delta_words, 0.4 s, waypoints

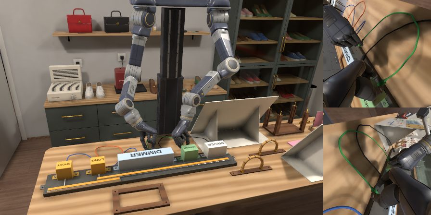R -43 656 970, 6 89 -45, 96 7 27, 1, tips 16 36 124, 16 58 126, 6 45 62, -10 43 56, -22 42 51. L 132 654 992, 40 88 -24, 90 -34 28, 1, tips 16 -34 124, 16 -56 124, 7 -45 63, -10 -43 56, -22 -42 51. Base. Camera 704, 1 41 91, 100 -3 0

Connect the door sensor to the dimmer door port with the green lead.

R right 1 up 1 near 4 ccw 1 close 1t501509497i501491497m500500501r500500500l501499500 L right 1 near 1 tipaway 0 close 1t502484495i502514494m500500500r500500500l500500500
